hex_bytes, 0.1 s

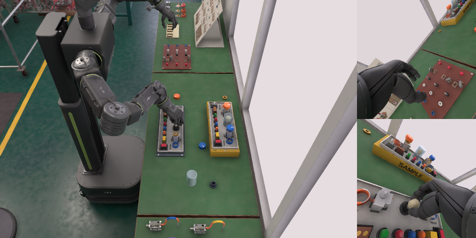R -4 1036 937, 1 100 0, 92 -1 -38, 18, tips 11 23 105, 20 53 106, 6 54 105, -8 34 53, -18 33 48. L -49 900 1544, 0 100 0, -96 0 26, 36, tips 13 -15 105, 20 -64 106, 6 -64 105, -9 -34 55, -18 -33 50. Base. Camera 1090, 0 74 68, 100 -1 0

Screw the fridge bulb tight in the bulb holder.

800800800800801785C0680080080080080080080080D8008008008008008008008008008008008008008BB800800800800800800800800800800800800800800800800800800
